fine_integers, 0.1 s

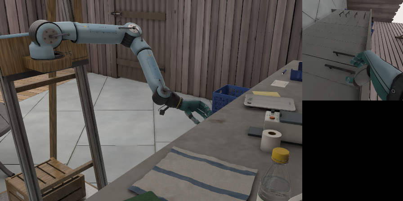R 783 364 828, 83 -3 -56, 8 100 6, 45, tips 15 16 124, 21 77 125, 4 77 125, -12 78 122, -28 79 109. Camera 1456 -840 1430, -60 72 -34, 77 64 0
78294,36410,82764,1183,21602,154,4543,1468,1650,12433,2095,7654,12542,407,7733,12514,-1239,7763,12172,-2752,7933,10914

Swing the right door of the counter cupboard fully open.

78826,37664,80520,-261,21034,208,4551,1524,1615,12407,2095,7642,12542,404,7723,12515,-1244,7730,12168,-2751,7936,10912
